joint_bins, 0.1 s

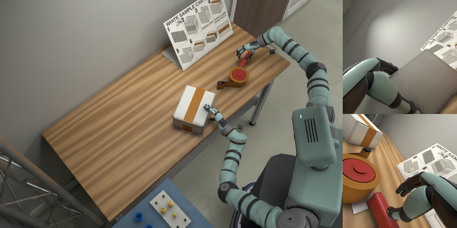R joints 7 75 19 62 138 -78 -33, 461 -628 76, 18 20 -96, 93 29 23, 33, tips 14 20 104, 17 64 105, 3 67 104. L joints 72 -1 -82 71 -26 -80 129, 535 -233 66, 81 -38 -45, -41 19 -89, 78, tips 13 6 105, 18 -85 105, 3 -85 105. Torso joints 164. Base. Camera 387 535 1419, 21 -45 -87, -93 -36 -4

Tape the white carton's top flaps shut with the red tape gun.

117 133 129 138 121 141 145 164 128 128 128 128 128 128 128 128 128 128 128 128 128 128 128 128 199 128 128 128 128 128 128 128 128 128 128 128 128 128
